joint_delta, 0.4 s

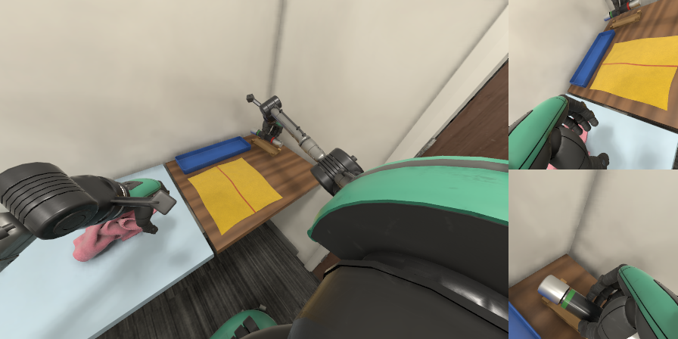R joints 50 48 -18 61 17 -75 72, 603 -599 883, 22 4 -97, 23 -97 1, 28, tips 16 21 125, 21 65 126, 4 64 126, -13 63 122, -28 60 109. L joints 59 23 -59 123 40 -90 38, 405 -54 949, 0 1 -100, -78 63 1, 42, tips 15 -18 124, 21 -75 125, 4 -75 125, -12 -76 122, -28 -78 109. Torso joints 244. Base. Head -41 37. Camera 120 -57 1303, 52 -53 -67, -65 -75 8

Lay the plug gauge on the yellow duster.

R325581568718618519436485t500530491i499484494m501492497r500497499l500499500 L499501500501500500500501t500500500i500500500m500499500l500500500 B500500500
